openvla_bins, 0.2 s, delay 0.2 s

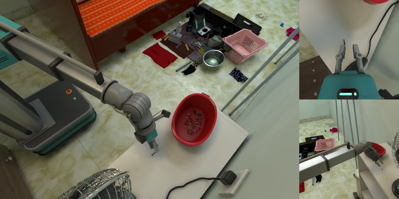R 17 177 593, 28 79 54, 62 28 -73, 18. Camera 649, 4 -51 -86

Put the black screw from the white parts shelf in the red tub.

127 133 131 141 120 134 67
